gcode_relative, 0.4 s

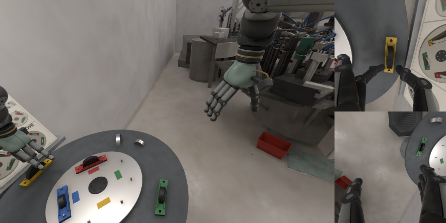R 482 -282 342, 0 0 -100, 0 100 0, 126, tips 0 -75 145, 23 74 147, 0 74 147, -23 74 147. L 636 476 86, 1 1 -100, 35 94 1, 23, tips 0 21 145, 23 -94 136, 0 -20 146, -23 -96 135. Base. Camera 143 -15 584, 82 -15 -55, -18 -98 0

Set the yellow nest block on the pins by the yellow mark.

T1 G91 G1 X0.3 Y-0.2 Z-0.2
T2 G91 G1 X-1.3 Y-1.1 Z-20.6 A0.0 B0.0 C0.0 S23.5
T2 M100 (ring) 0.0 -3.0 -2.7
